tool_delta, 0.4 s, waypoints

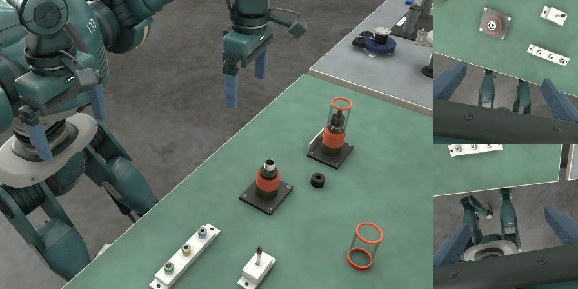R -234 424 531, 0 100 0, -50 0 -86, 110. L 56 437 687, 0 100 0, -50 0 -86, 110. Base. Camera 767, 0 65 76, 100 0 0

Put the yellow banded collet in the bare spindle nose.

R499500500 L499500500500500500500 B592483448
